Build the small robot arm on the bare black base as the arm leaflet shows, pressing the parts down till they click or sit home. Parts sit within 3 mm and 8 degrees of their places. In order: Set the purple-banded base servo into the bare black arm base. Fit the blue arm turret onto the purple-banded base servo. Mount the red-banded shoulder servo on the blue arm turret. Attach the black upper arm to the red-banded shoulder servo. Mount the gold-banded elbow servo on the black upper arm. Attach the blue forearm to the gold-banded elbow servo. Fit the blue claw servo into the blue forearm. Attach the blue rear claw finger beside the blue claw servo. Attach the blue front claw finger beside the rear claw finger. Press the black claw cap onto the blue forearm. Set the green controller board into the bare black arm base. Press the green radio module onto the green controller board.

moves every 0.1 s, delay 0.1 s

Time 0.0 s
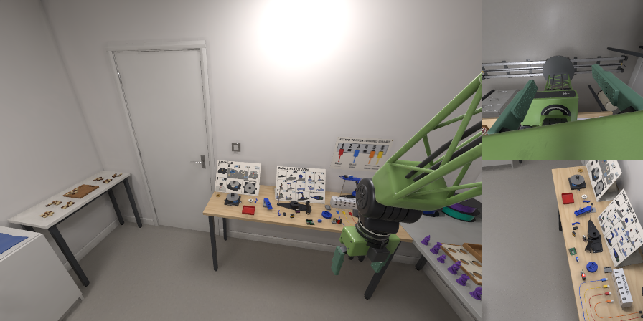C525 R580624328504600504600496503104e555474253

hold
R501503505
R503508514499500501462
R505514526498501502500
R507520536499502502500
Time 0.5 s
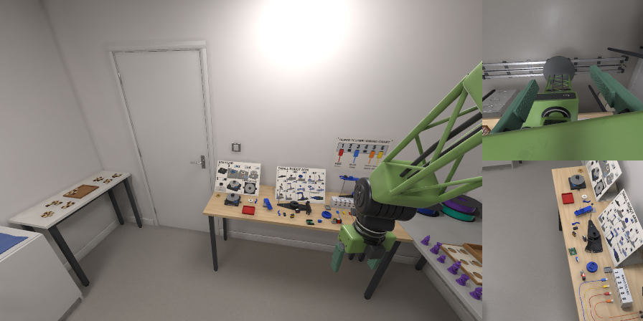C525 R581627332503600503600497503091e556474258

R508523543500502502500
R508525546501502502500
R508526547502503502500
R508526546502503502500
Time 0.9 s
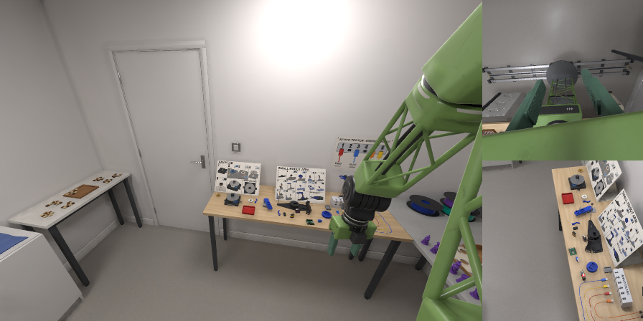C525 R584637350500600503600500500066e564478283

R509525547503503501500
R510525548504503501500
R509526547504503500500
R509526548504503500500
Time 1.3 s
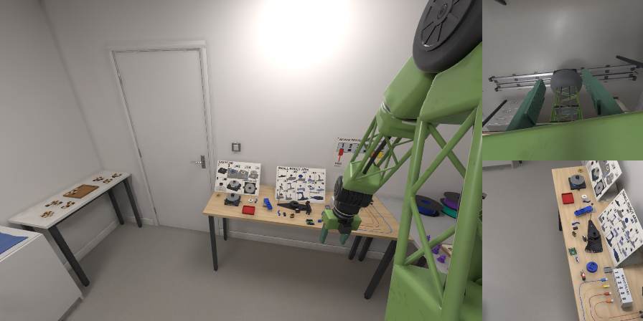C525 R588648371498600506600502495066e571486307

R508526548505503500500
R509525548505502500500
R509525548505502499500
R509526548505503499500
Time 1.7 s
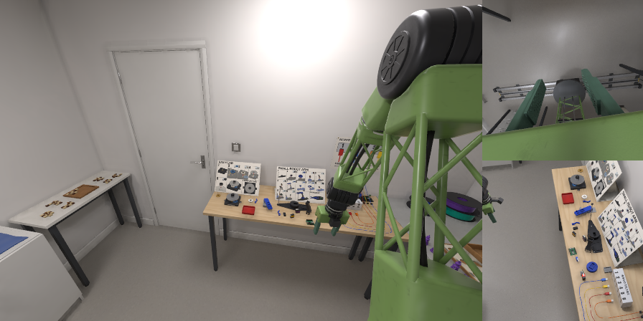C525 R592660392498599512600503492066e577495327

R509526548506503499500
R509525548506503499500
R509525548506503499500
R509525549507503499500
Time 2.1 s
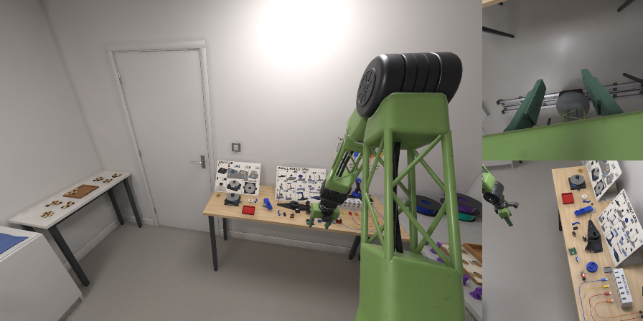C525 R596671413500598519599502487066e581507345

R509525549507503498500
R509525549507503498500
R509525549507503498500
R510525548507503498500
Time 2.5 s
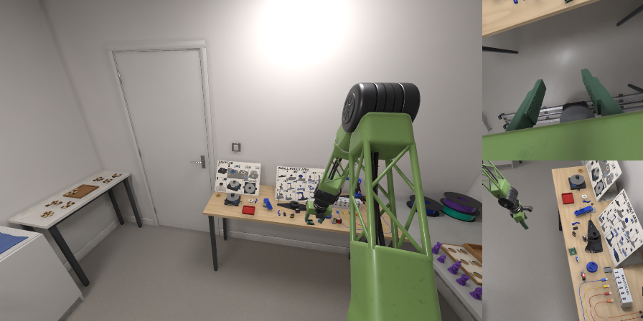C525 R600683435503596528599502483066e583520360

R509524549507503498500
R509524550508503498500
R509524550508503498500
R509524549508504497500
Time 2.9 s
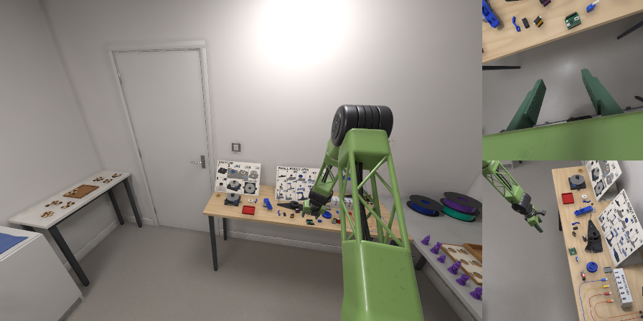C525 R604694456507593537598501479066e585534374

R509523550508504497500
R508523550508503497500
R509524550508503497500
R509524550508504497500
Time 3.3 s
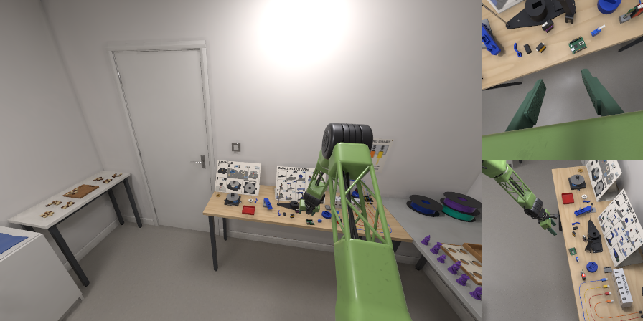C525 R608706476513588546597499474066e586550387

R509523550509504497500
R509523550509503497500
R509523550509503497500
R509524550509504497500
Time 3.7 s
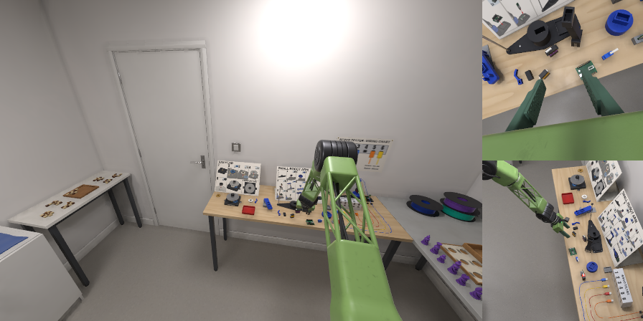C525 R613717498519581555595499469066e587568398

R508524548510504497500
R508522546510504497500
R507518539508503497500
R506513529506502498500
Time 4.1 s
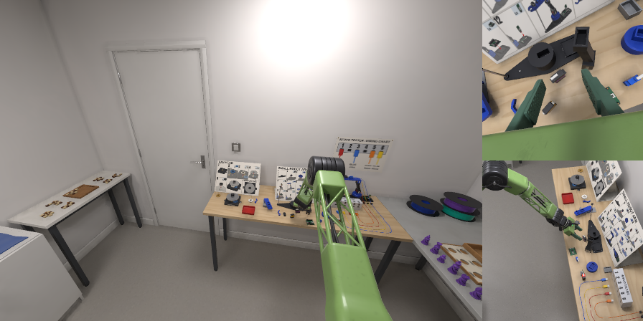C525 R616728518525573563593500463066e586589407

R504506518504501499500
hold
R500499502
R500499500501500500500
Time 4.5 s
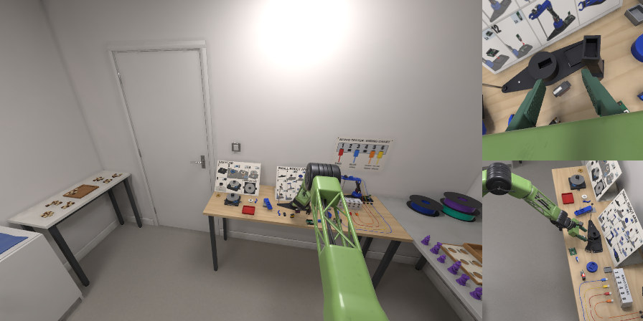C525 R618730524527570566593500462066e586598410

hold
hold
R500500500500500500479
R499503501
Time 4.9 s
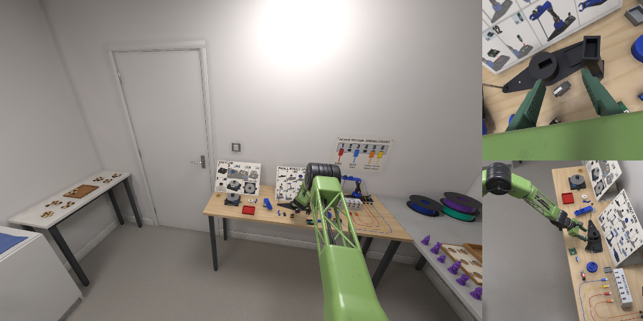C525 R618730524527570566593500462066e586597410

R497505503500500499500
R496509504
R495513504
R496515503
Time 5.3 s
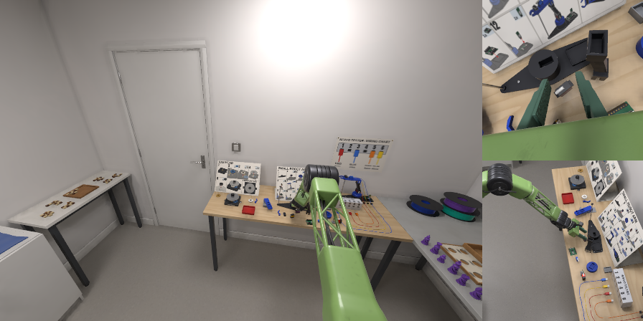C525 R616733525528570566592500462045e585600411

R497515502
R499512501
R499508501
hold
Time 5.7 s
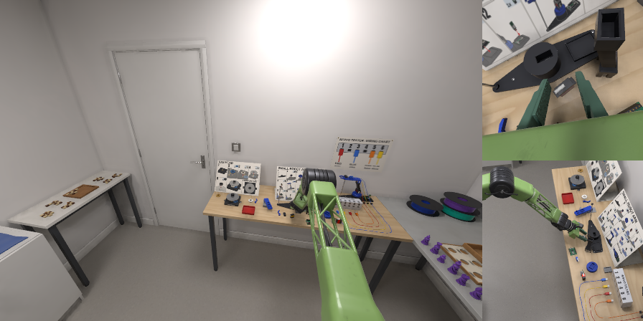C525 R615739526528569566593500462045e584605412

hold
R500500500500500500460
R500500500500500500460
R500501500500500500460
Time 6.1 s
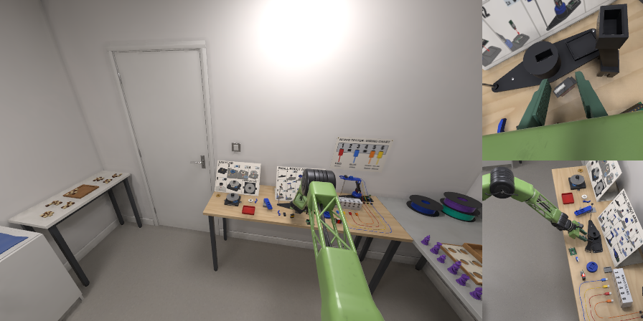C525 R615739526528569566593500462041e584606412

R500500499500500500464
hold
hold
hold
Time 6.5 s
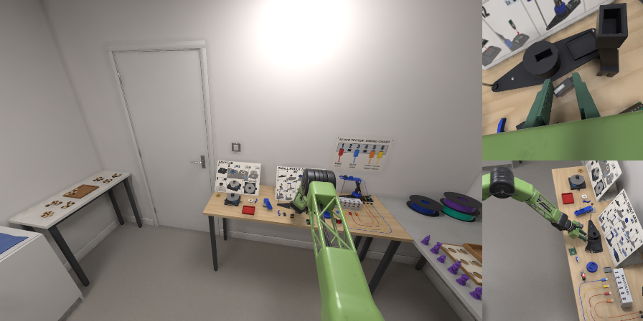C525 R615740526528569566593500462034e584606412

hold
R500497500
R500494500
R500489500
R500484501500502500500
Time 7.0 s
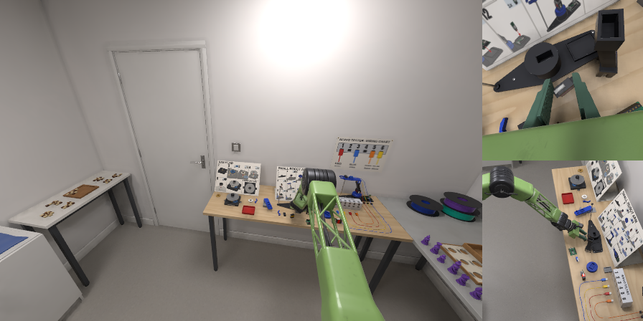C525 R615738526528569566593500462034e584605412

R499477502500505500500
R497474503500507500500
R498479509500507500500
R501486516500506499500
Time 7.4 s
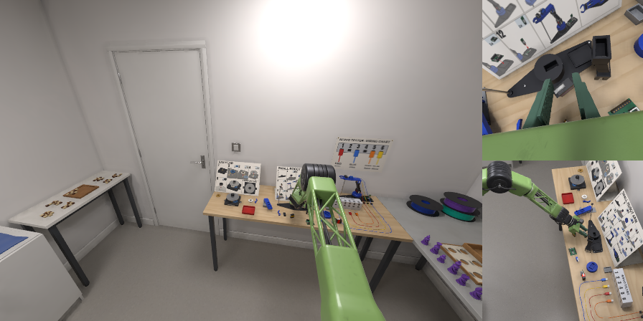C525 R615728528532569564589500455034e582599411

R502492520500506499500
R502493521500506500500
R502495523500506500500
R503498524500507500500
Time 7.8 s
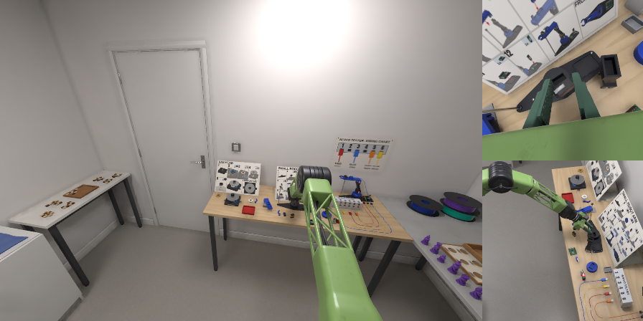C525 R615724536538569561585499447034e579602412

R502503521501507500500
R501510513501505500500
R501513506
R501510502500501499500
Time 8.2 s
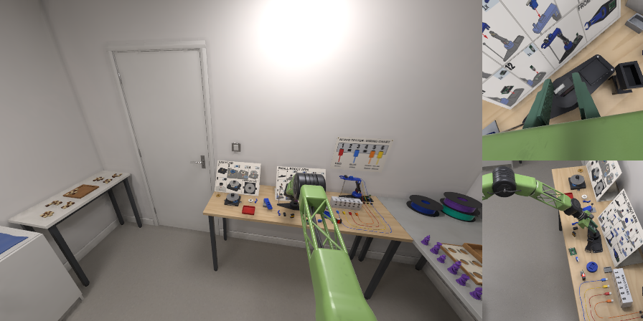C525 R616727544543569558580500440034e576613415

R501504500
R500502500
hold
hold
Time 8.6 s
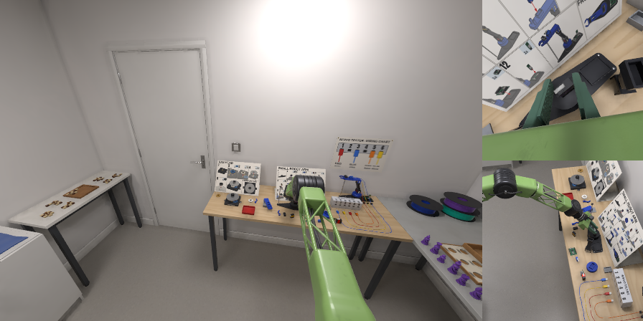C525 R616729544544569557580499440034e576616416

hold
R500501500
R500503501500499501500
R500505501
R501505500
R500505500
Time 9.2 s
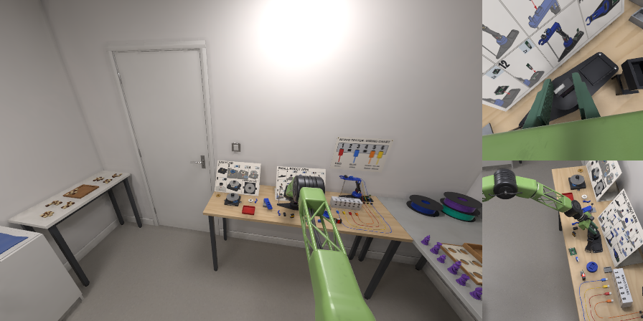C525 R616730544543569558580500441034e576617416

R500505500
R500506500
R500506500
R500508500
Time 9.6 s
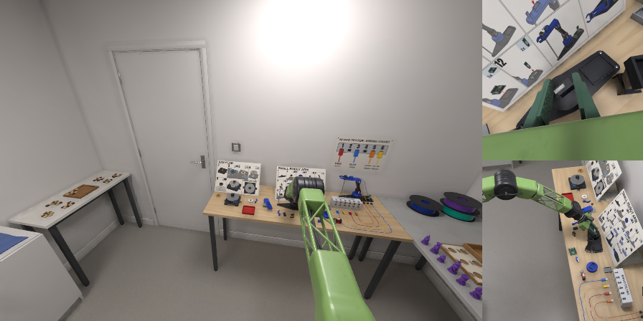C525 R616732544543569558580500440034e577618416

R500507500
R500503500
R500504500
R500505500
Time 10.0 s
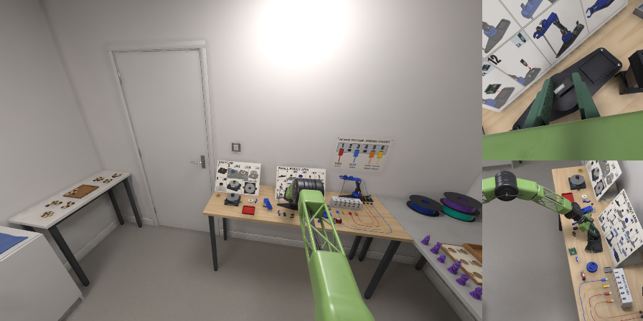C525 R616735544543569558580500440034e577621417

R500505500
R500504500
hold
hold
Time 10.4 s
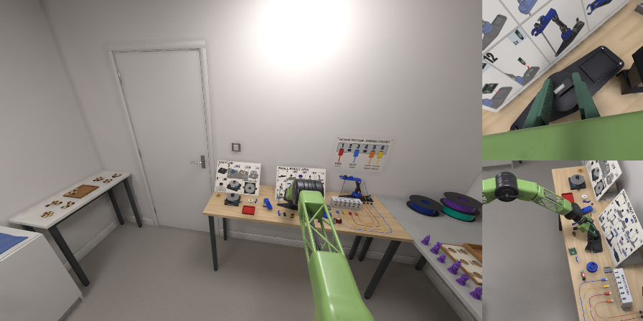C525 R616736544543569558580500441034e577622417

R500501500
R500499500500500500515
R500499500500500500508
hold
hold
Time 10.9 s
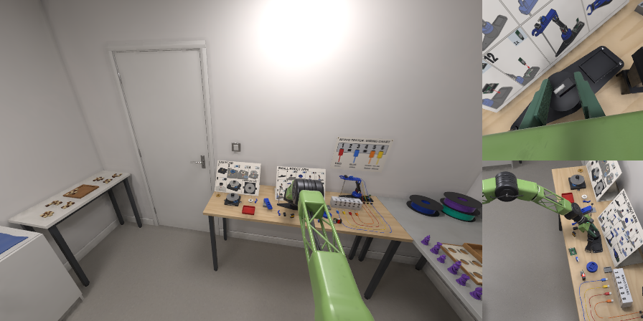C525 R616736544543569558580500441042e577622417

hold
hold
R499499499
hold
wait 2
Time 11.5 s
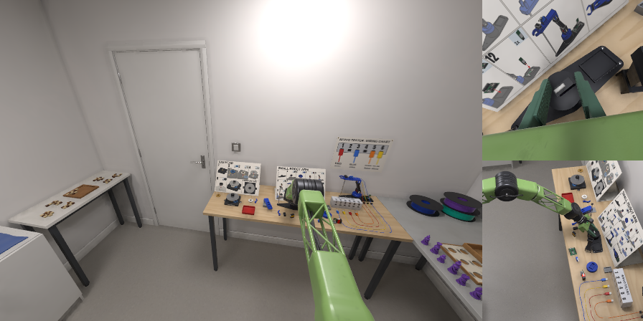C525 R616735544543569558580500441042e577621417

R500496500
R500491500
R500484500500498500500
R500479500500495500540
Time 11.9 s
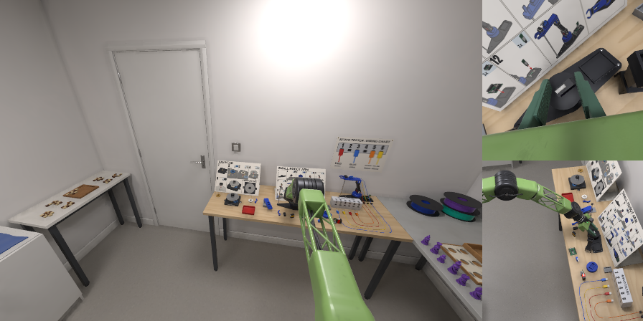C525 R616733544543569558581500441042e576620416

R501468500501490500540
R503462499500486500540
R516465492499484500540
R531475484499484500538
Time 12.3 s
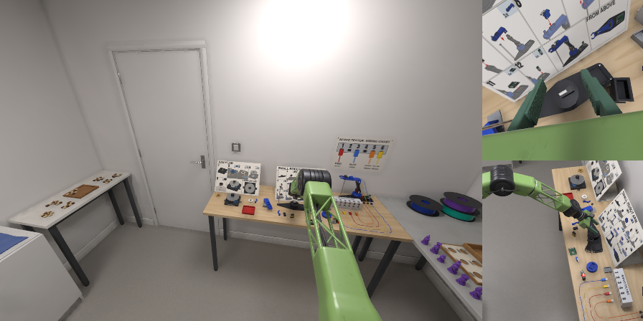C525 R617719544533569565589500455071e580607413

R542487478498485500500
R544495476497485501500
R545500476497485501500
R546501476498485501500
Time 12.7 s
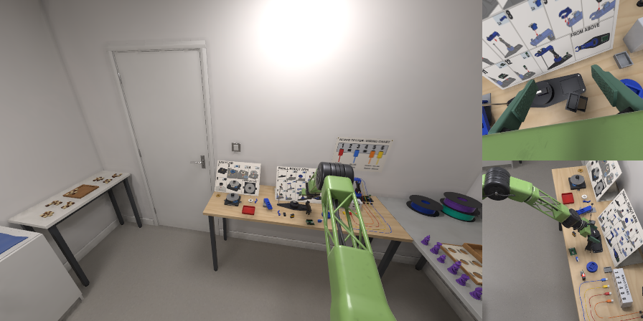C525 R635713534518571568597498477102e597595406

R546501475498485501500
R546502476498486501500
R545507476498486501500
R541516478497485501500
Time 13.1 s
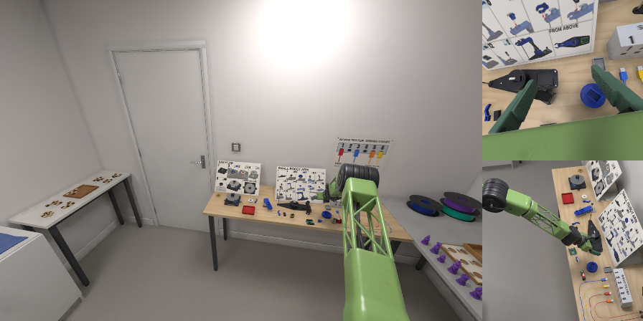C525 R655714524502573568600499498102e616594400

R532528483497485501500
R521536488497485501500
R511532494498488500500
R504522497499493500500
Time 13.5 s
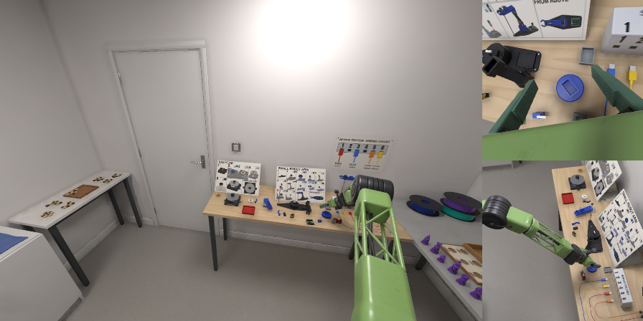C525 R667727517487576563598500521102e632606396

R500511499500497500500
hold
hold
hold
R500503500500500500479
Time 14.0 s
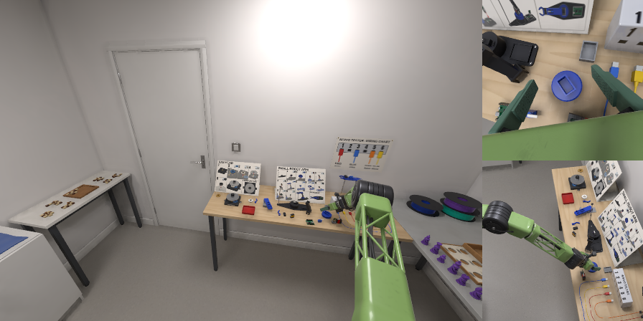C525 R668731517484576562597500525102e634613396

R500506501
R500510501
R499513500
R499516500500499500500
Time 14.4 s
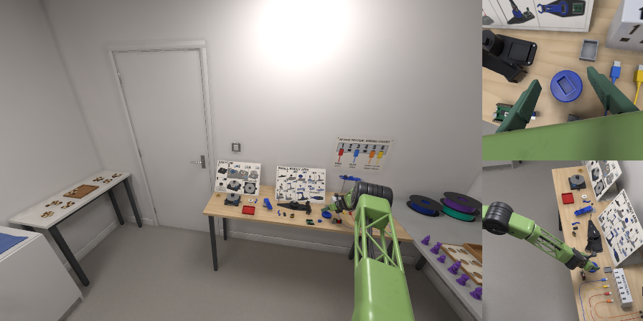C525 R668733517484577562597500525080e634615397

R500518500
R501518500
R500515500
R500510500
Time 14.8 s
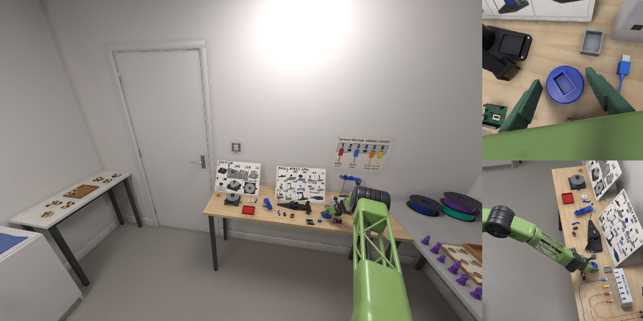C525 R668741517483577562597500526081e635621397

R500507500
hold
R500501500
R500500500500500500460
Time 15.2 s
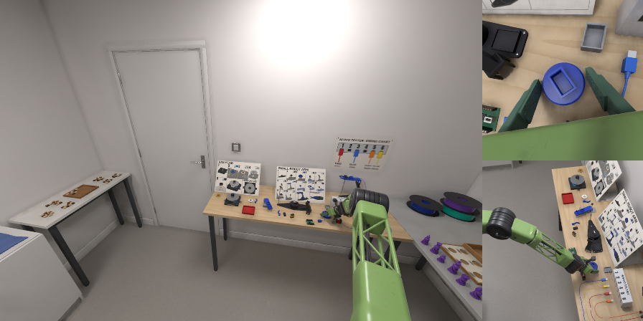C525 R668744517483577562597500526081e635624398

R500500500500500500460
R500500500500500500460
R500500500500500500490
R500500500500500500490
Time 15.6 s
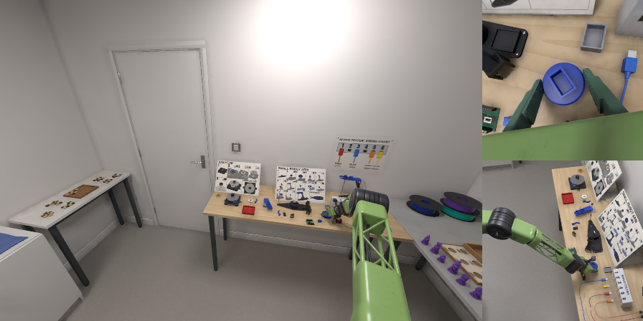C525 R668744517483577562597500526071e635624398

R500500500500500500490
hold
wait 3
R500496500
R499491500500501500500
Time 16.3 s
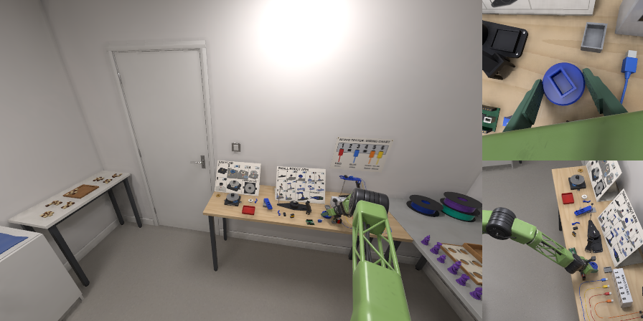C525 R668744517483577562597500526070e635624398

R498483501501503500500
R497477502501505500500
R492468505502509500500
R486461507503513500500
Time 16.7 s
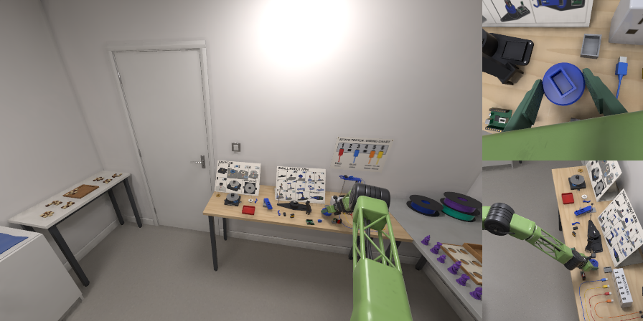C525 R667736518487576564598500520070e633617397

R480456510503515499500
R476455512503515498500
R471460515502515498500
R465468518502515499500
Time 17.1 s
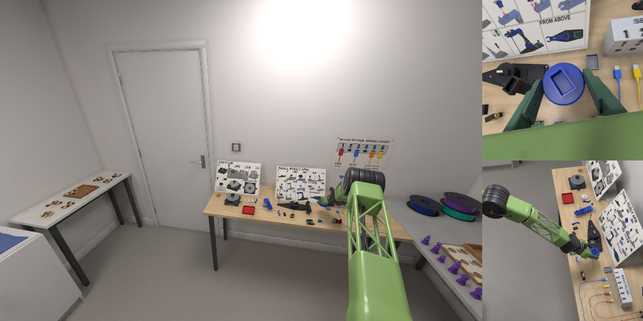C525 R657717522503572569600498498070e622598398

R459479521501514499500
R457488521500513499500
R460497520500512500500
R464502518500511500500
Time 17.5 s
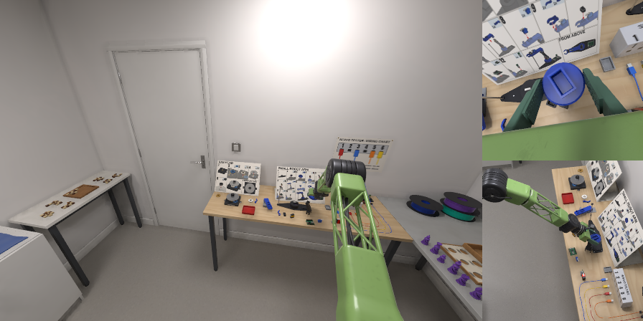C525 R638709532519571568597498475070e600590404

R465507518499510500500
R462514520498511501500
R461523519497513502500
R465530517497513503500
